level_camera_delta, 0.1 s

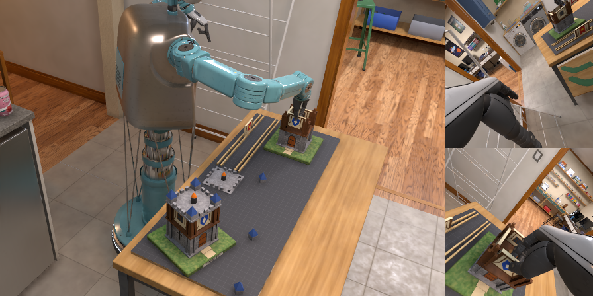R 360 877 1509, -2 100 3, 51 -1 86, 3, tips 15 37 125, 24 55 126, 7 56 125. L -53 825 2112, 0 100 0, -100 0 7, 64, tips 15 8 124, 15 -100 126, 6 -43 74. Base. Camera 1059, 4 57 82, 100 -7 0

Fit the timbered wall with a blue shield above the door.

R500514500500500500497t502511496i498493497m500496498 L500500500500500500499t500499500i500498500m500500500
